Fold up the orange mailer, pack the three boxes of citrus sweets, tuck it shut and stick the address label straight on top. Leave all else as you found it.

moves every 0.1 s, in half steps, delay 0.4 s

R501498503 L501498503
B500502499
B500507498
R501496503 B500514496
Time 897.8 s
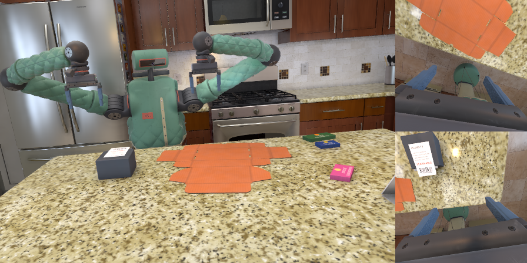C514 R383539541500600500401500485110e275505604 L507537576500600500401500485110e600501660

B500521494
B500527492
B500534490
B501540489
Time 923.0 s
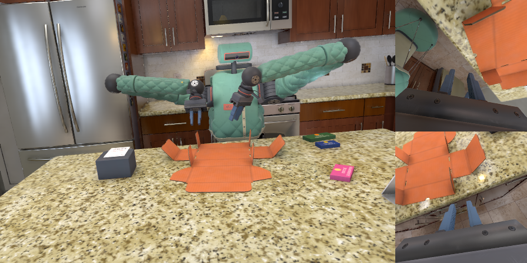C514 R492578594493576435401501512026e378524672 L537573581461590519432486428030e679502604

hold
R502498501
hold
hold
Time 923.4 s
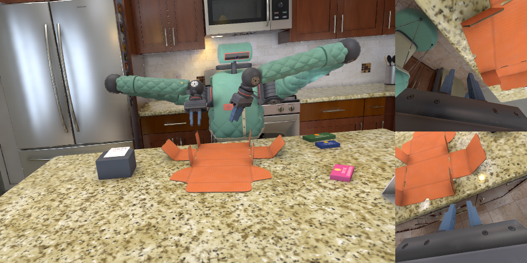C514 R492578593493576435401501512026e379524672 L537573580461590519432486428030e678502604

R515496467481502504500 L498498464
R526498433463502509500 L492500427
R523514419466500508500e530514431 L489502406e460526466
R512526426478500504500e522520450 L490504411e460520470
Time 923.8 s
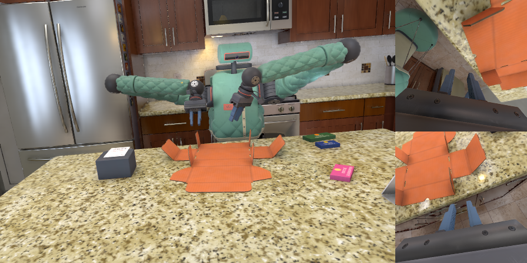C514 R492578593493576435401501512026e378524672 L537573580461590519432486428030e678502604

R503518456 L493496447
R501504488
hold
L504496505
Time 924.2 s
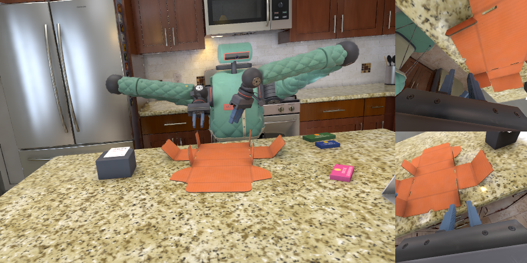C514 R495580580490561422401500513026e384526661 L535574564461590520432487428030e672506599

hold
hold
R501500498 L501500498
R501500498 L502500501
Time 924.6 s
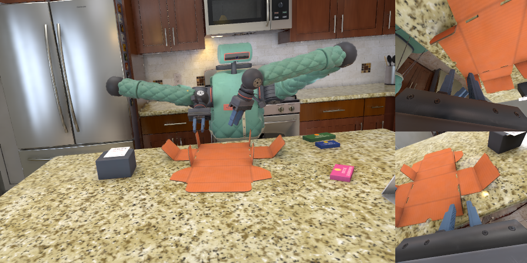C514 R495582577490559420401500513026e384526660 L534573560461590519432486428030e672506599

R502498501
hold
L502496501
hold
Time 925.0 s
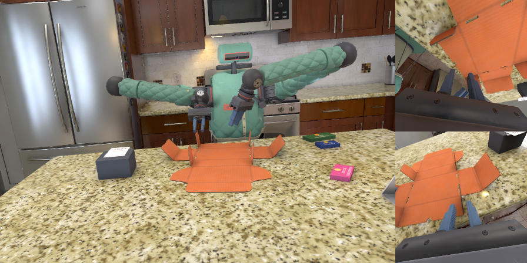C514 R495582576490559420401500513026e384527660 L534574560461590519432486428030e671507598

R500508486500500500494
R496528459
R497532454500500500487e512522472
R500518476e507510483
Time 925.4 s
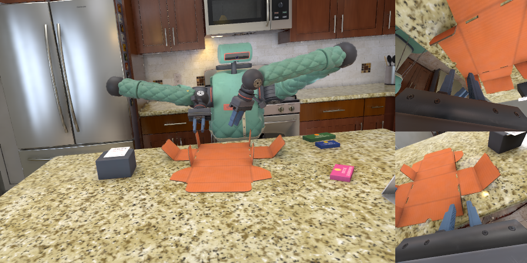C514 R495582576490559420401500513026e384527660 L534574560461590519432486428030e671507598

R502500497
hold
R502496504499500502495
hold
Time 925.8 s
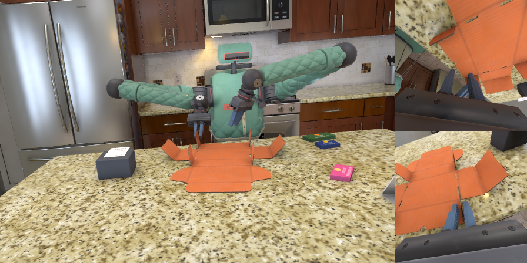C514 R494588569490559420401500513013e385530657 L534574559461590519432486428030e671507598

R502498501500500500500
hold
R503496502500500500494 L496498502502494501500
R503496502 L486496500507486504500
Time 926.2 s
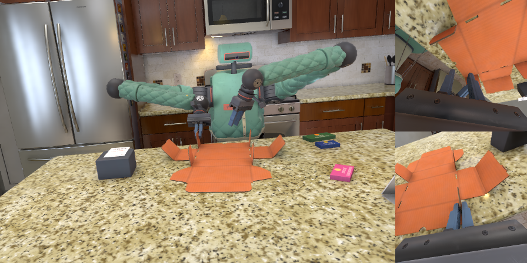C514 R494588569489559420401499513006e385529656 L534574560461590519432486428030e671507598

R503494499506500499500 L475496498509480508500
R502492494517500497500 L472498495509478508500
R500486486534502496500 L473498496509476508500
R499482480552502494500e521462483 L473498496509476508500
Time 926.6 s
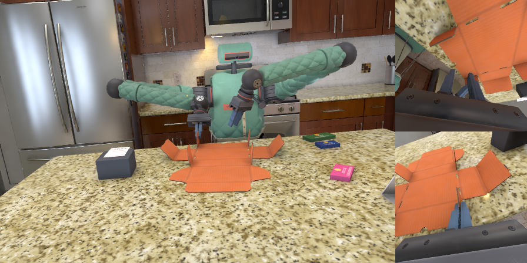C514 R494588569490559420401500513002e385529656 L533574559459589519436487424030e671507598

R497482472563502492500e529474469 L475498498509478508500
R499486466572500491500e535490452 L475496498508480506500
R499490463580500489500e552494431 L476496496508480506500
R499496458590502489500 L476496496507478507500
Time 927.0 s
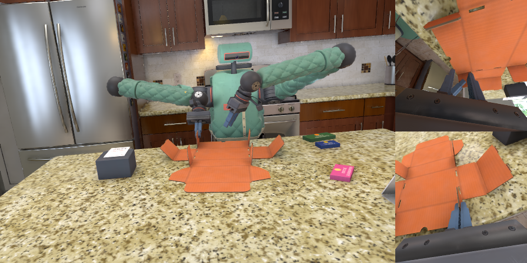C514 R494586566491576436401500513002e387524656 L526574558451585517451489414030e669508597

R500502457594502489500 L475498498509476508500
R501512460592500490500 L473498496509478508500e481500492
R499516463586500488500 L473496496509478508500
R497520472574500490500e586548406 L472494498509476508500
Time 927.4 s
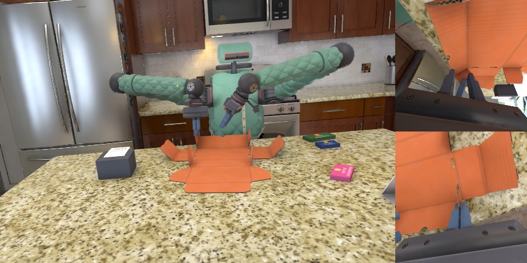C514 R493584559497598478401500513002e393522649 L521574557446583515463493407030e667507596

R500518483557500495500 L473502501507478507495
R502510494531500497500 L473522504505488503500
L472544505502496501490
R499500504 L470556509
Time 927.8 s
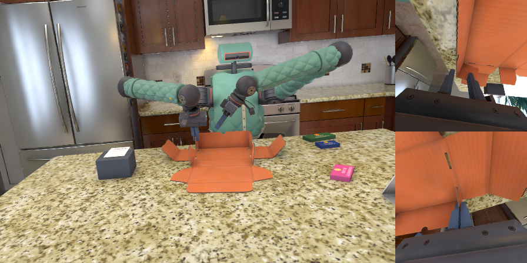C514 R493586549507588547401501513002e412529625 L515575556438578510481498402030e664504596

L474550506499500502490
L486530503
L497510501500500500490
L503496502
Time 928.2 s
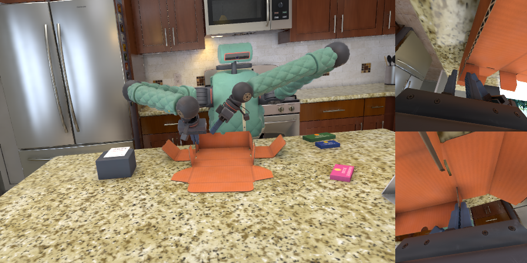C514 R493588548508581558401501513002e417531621 L508583556436577509487500401020e659506593

hold
hold
hold
hold
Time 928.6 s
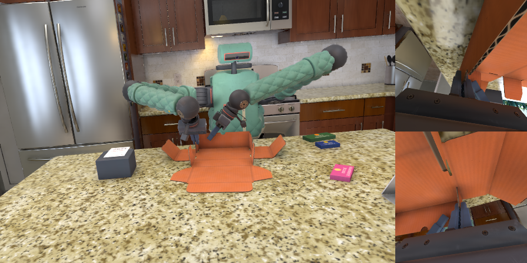C514 R493588547508581558401501513002e417531620 L506587556436577509487500401003e657508592

hold
L501492506
L503490507e493510493
hold
hold
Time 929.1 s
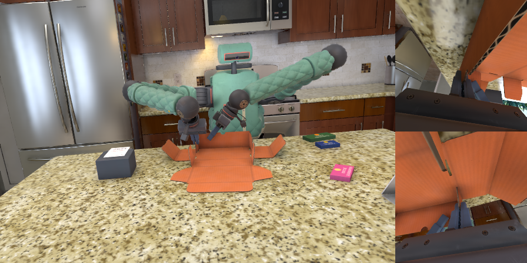C514 R493588548508581558401501513002e417532620 L506587556436577508487500401002e657508592

hold
hold
R502502501499500502513 L502498504
R502502501499500502528 L502500504
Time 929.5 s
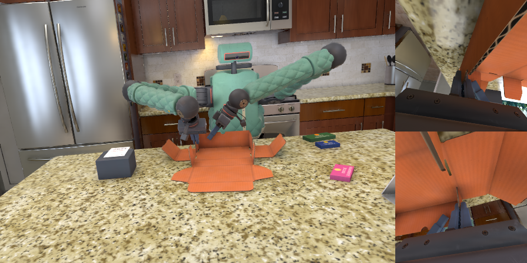C514 R493587548509581559401501513002e417531621 L506587557437577508488500401002e656506592

L501500506
L502500504
hold
R501490498
R499458477
R494426455498494499513e554464471
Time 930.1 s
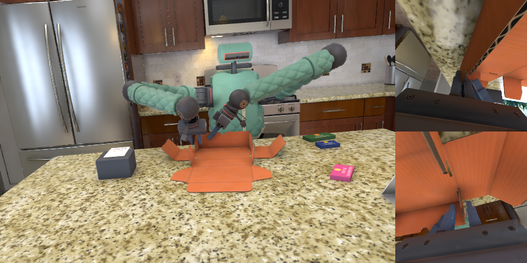C514 R493588548508581558401501513030e417532620 L506587557436576508487499401002e657507592

R493430442487466491500e571434471
R497458440475436483525e573432475
R497482444470418480500e553464478
R494492448469414479513e528496483
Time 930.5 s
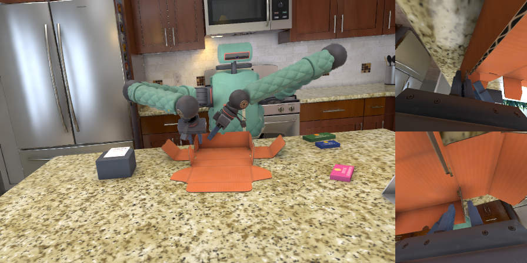C514 R492585546508581558401501513030e418531620 L506587557436576508487500401002e657507592

R490500450468414476500e508516488
R492498448468412476513e497524493
R493498449468412476500e491526496
R498500450468416476511e484530499
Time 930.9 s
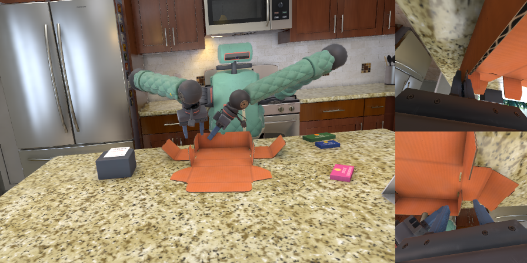C514 R491575533497588547404510474055e428517617 L507587557436576508487500401002e657507592

R497510452470418477500e478540500
R495526458472426481500e477548499
R498564474482454488500e487554491
R500586493
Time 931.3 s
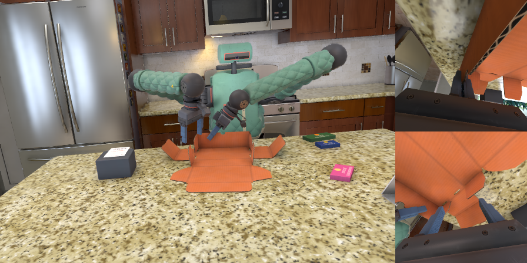C514 R489576520492598518447511416090e425520619 L506587557436576508487500401002e657507592

R504564515
R507518529
R504484529
R505472525500500500497
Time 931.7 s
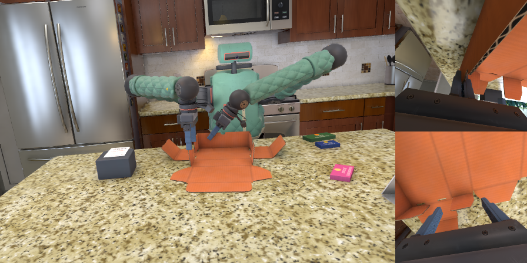C514 R488585513500600500488500401092e419529619 L506587557436576508487500401002e657507592

R506468523
R507466529e502490501
R506468538503500499497e499486504
R506470545503502499495
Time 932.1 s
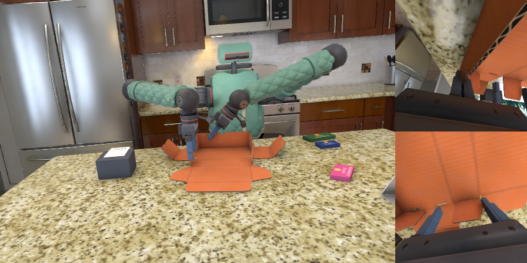C514 R489590517500600500488500401092e416530621 L506587557436576509486500401002e657508592

R506478548
R509482547500500500500
R508492549
R508498544500500500497
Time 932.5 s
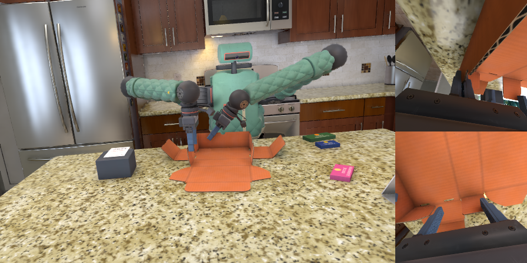C514 R490583523500600500488500401084e412525626 L506587557436576508487500401002e657507592

R507504539
R506506533502500501480e496504502
R504510522
R503512507
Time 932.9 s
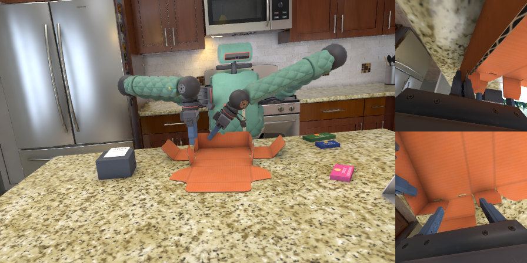C514 R491581533500600500488500401081e408525630 L506587557436576508487500401002e657508592

hold
hold
R502510504
hold
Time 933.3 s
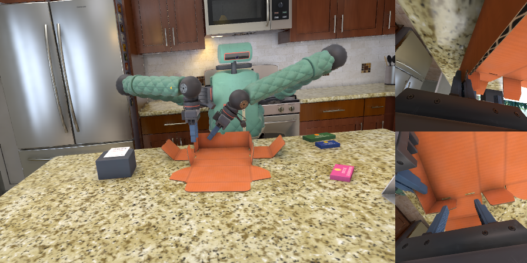C514 R492581538500600500488500401060e406524632 L506587558436576509486500401002e657508592

R502506501498500499506
R499482487
R494458469497500501518
R491460443e536494469
R486482421499502502513e550502454
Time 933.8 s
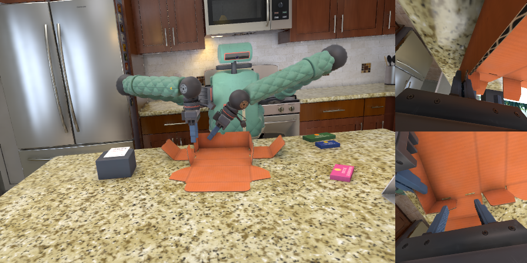C514 R492582538500600501488501401060e406524632 L506587558436576510486501401002e657509592

R483498408500504500500e556514446
R484502414e555518448
R488500446
R496498481
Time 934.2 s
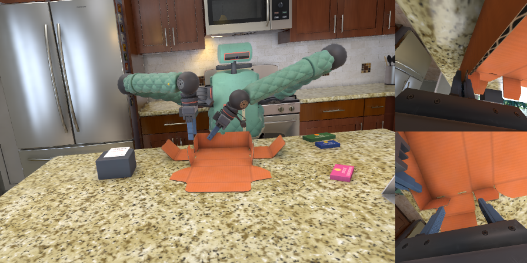C514 R489576527500600500487500401091e412523627 L506587557436576508487500401002e657508592

hold
hold
hold
hold
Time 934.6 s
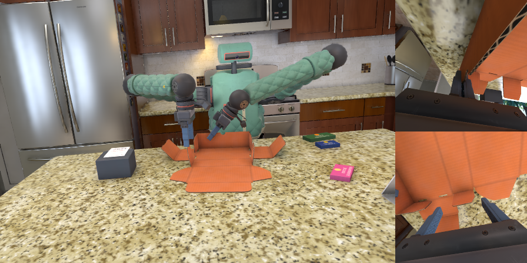C514 R486577514500600501486501401091e418524622 L506587557436576508487500401002e657507592

hold
R502496504
hold
hold
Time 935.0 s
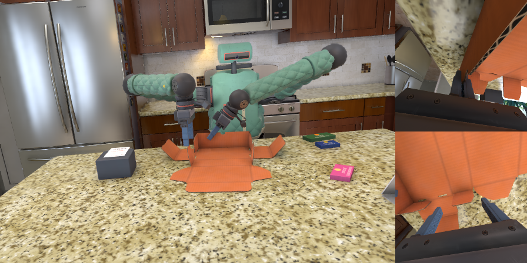C514 R486577515500600500486500401091e418524622 L506587557436576508487500401002e657507592

hold
R503522499
R504550498
R503566495e511538481
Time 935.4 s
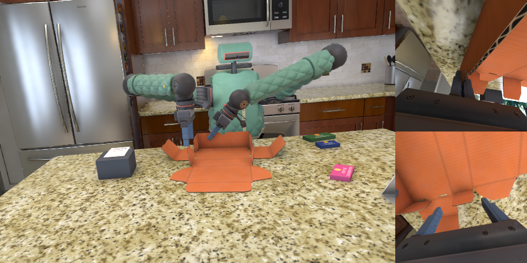C514 R486577515500600500486500401091e418524622 L506587557436576508487500401002e657507592

R501562498500498500500e510536482
R504536512e503524492
R505508528
R507484529
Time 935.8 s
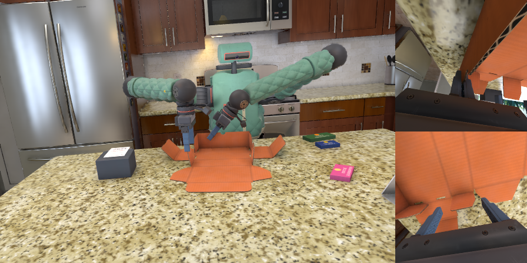C514 R487586514500600500486500401091e417528621 L506587557436576508487500401002e657507592

R506474523500500500497
R506466523500500500500
R507464529
R509468540502500501497
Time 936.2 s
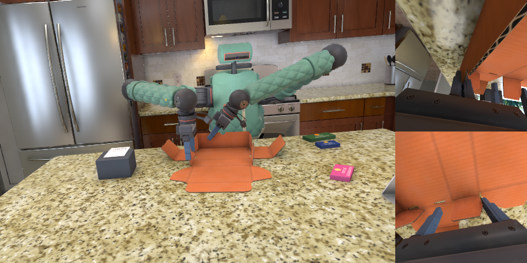C514 R487590517500600500487500401092e415529622 L506587558436576509486500401002e657508592

R510474546503500499494e496490507
R510482550
R510488553
R509500554
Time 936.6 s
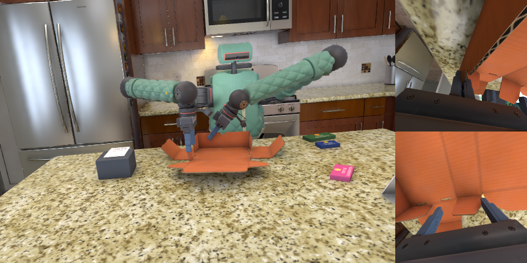C514 R488583522500600498487498401087e412526626 L506587558436576511485502401002e657509592

R511506551504500501496
R508514544
R509520537507500500481
R504522522e502512494
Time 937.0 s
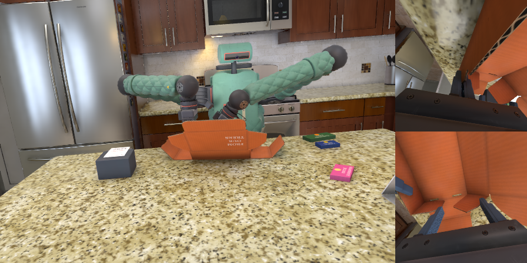C514 R490579532500600497487497401084e408524631 L506587558436576511485501401002e657509591

R503516509
hold
hold
L503494499501498498528
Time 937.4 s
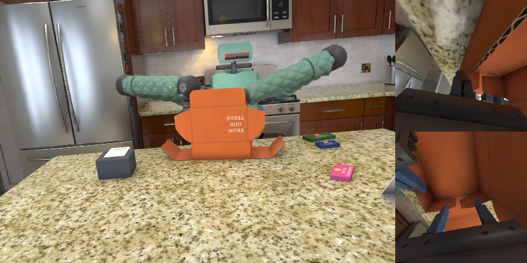C514 R491581539499600498487498401061e405524633 L506587557436576509486500401002e657508592

L503490499
hold
L506486502
L527460499498500499500
L552428492494506498492
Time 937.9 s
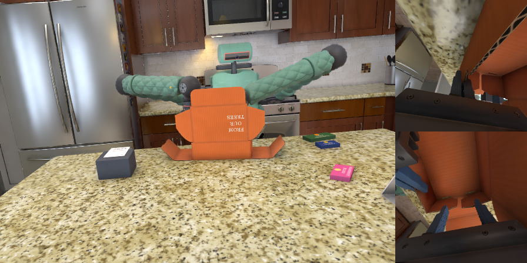C514 R491581539499600499487499401061e405524633 L506587557436576509486500401006e656508592

L576434484478526490500e545496519
L587462479463550480485e533500513
L590482474453564473500e523502509
L591494470450568471493e520502509
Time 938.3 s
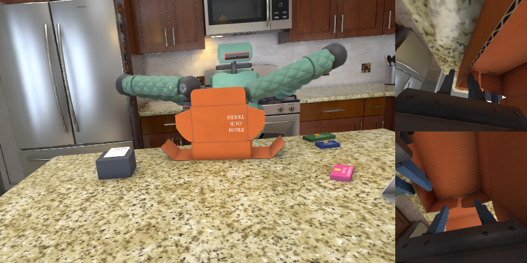C514 R491581539500600499487499401061e405524633 L508584557437577509487500401030e659506593

L587498472447568471500e519498511
L590498471447570471493e524496514
L596498466448570470500e532498517
L599500461451562472500e541506518
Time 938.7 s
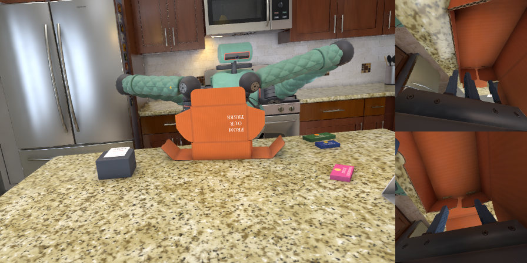C514 R491581539499600500487500401061e405524633 L528574552451587506451478416007e670503599

L598502455461550479500e545512519
L599504447471540483500
L597506443477530487500
L594506443479524488500e544530513
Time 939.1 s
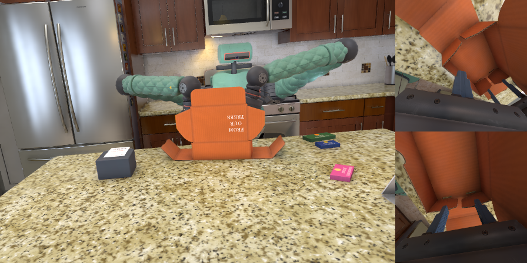C514 R491581539499600500487500401061e405524633 L547574544470595491413469461000e678502604

L593506442481522489500e540526515
L590508443482522490500e540532513
L574528449485520494500e534542504
L548552458488516499500e522548493
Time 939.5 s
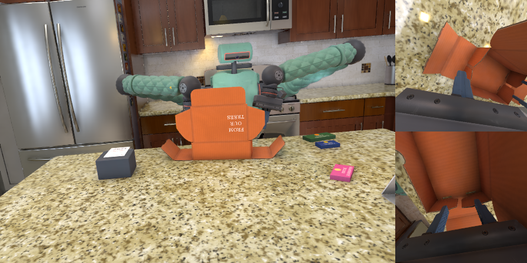C514 R491581539499600500487500401061e405524633 L565575535476595479404474491000e688505608

L513576470493508507500e505554479
R499514502 L481586485499502512500e490552469
L441554501e462526460
L416506510e440496457
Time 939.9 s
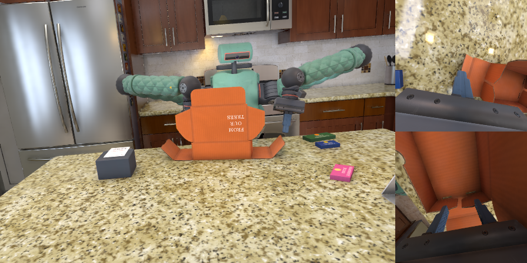C514 R491581539499600500487500401061e405524633 L584580521477593470403480511000e699514612

L423472513e445482467
L449460511e459482479
R501514503501500498500 L466452508497500501500e466480486
L467446506495500497522
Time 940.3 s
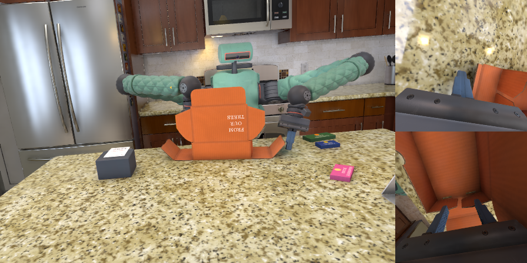C514 R491581539499600500487500401061e405524633 L578594519471591470404474514000e694518607

L461436507491498489500
L454432510485496483540
L441442513480498479540
L428464514480498479540e407444480
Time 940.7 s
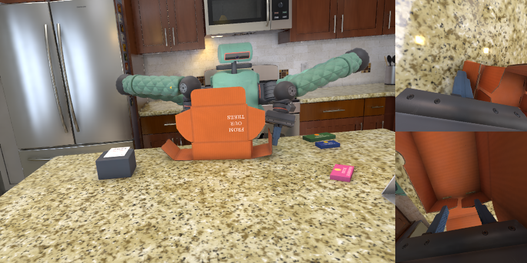C514 R491581539499600499487499401061e405524633 L569587520472591469404475514000e689514605

L421496514482498480530e395458472
L423518513485500483500e399476467
L451520508491500489500
L482508505
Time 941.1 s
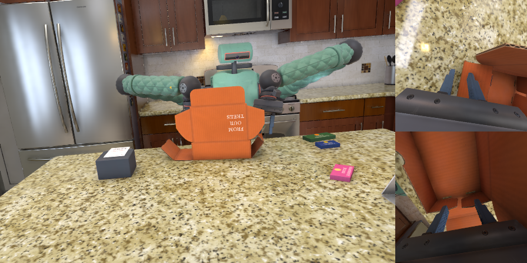C514 R491581539500600499487499401061e405524633 L557574522484589458402489514050e673499603

hold
hold
L496518502492500502485
L491536503483502503471
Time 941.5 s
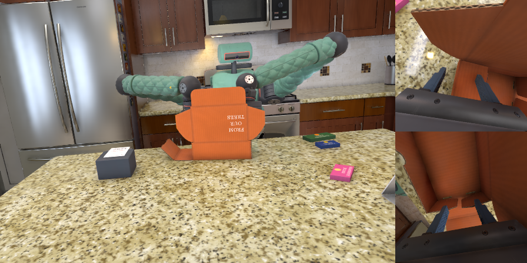C514 R491581539500600499487499401061e405524633 L545577524493587450401501514070e660494600

L493544503486502503500
L503542502494500501471
L512536501
R502514501 L513536499500500500490e496522488
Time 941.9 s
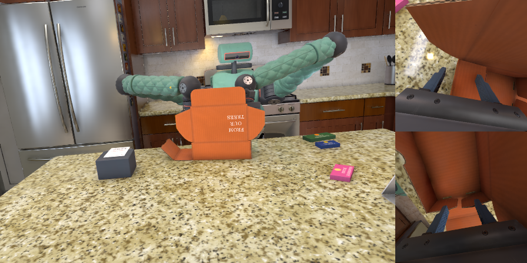C514 R491581539500600499487499401061e405524633 L544579524492584447401500514066e660495599

L515526496500502500483
L515528496
L511530495
L509536497
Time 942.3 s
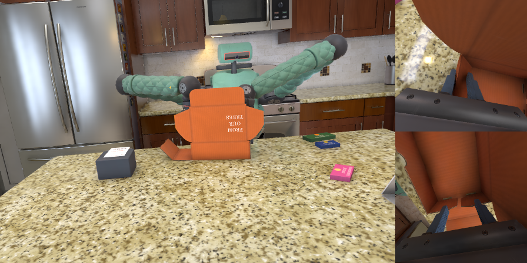C514 R491581539500600499487499401061e405524633 L544587524492582443401500514026e660498598

L508542496
L508548496
L508556496
L508558496
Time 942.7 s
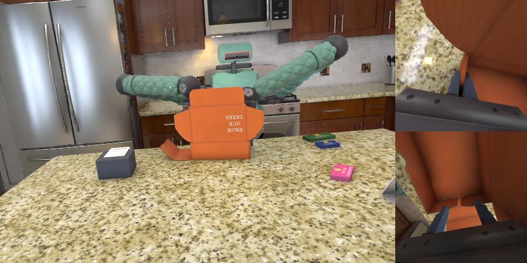C514 R491581539500600499487499401061e406524633 L546588524491581442401500515009e661499598

L506556495
L506550495500500500522
L506542495499500497500
L509538494499500494500
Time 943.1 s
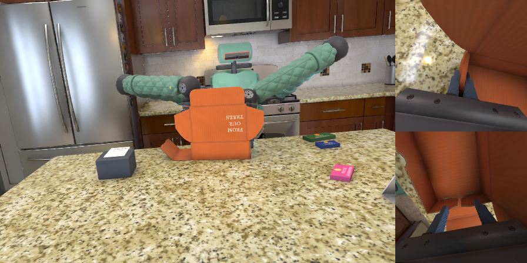C514 R491581539500600500487500401061e406525632 L546591524491582443401500515010e661500597

L513530492494500484500
L517528490491500474500e450490488
L515530488489500478500e452492489
L511530488488500485500
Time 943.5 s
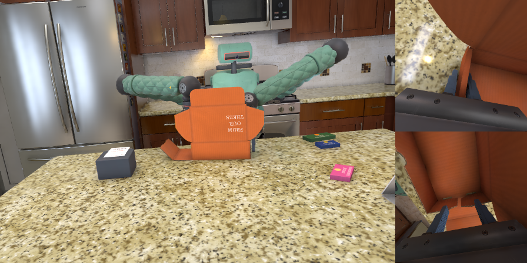C514 R491581539500600499487499401061e406525632 L546595524492583445401501515032e660502596

L510530490
L508530488
hold
hold
